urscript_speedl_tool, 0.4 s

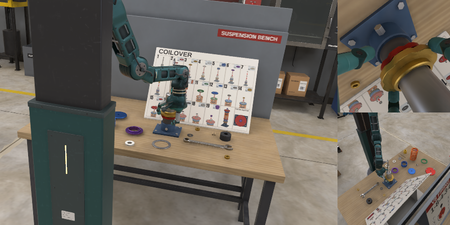R 65 600 1442, -16 87 47, -29 -50 82, 86, tips 0 -37 151, 52 30 153, -50 29 153. Base. Camera 692, 3 37 93, 100 -9 0

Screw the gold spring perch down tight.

speedl(in_tool([0.044, 0.013, 0.006, 0.00, -0.86, 1.46]), a=5)
rq_move(132)
set_thumb([0.000, 0.000, 0.000])
set_index([0.000, 0.000, 0.000])
set_middle([0.000, 0.000, 0.000])
set_base([0.000, 0.000, 0.000])
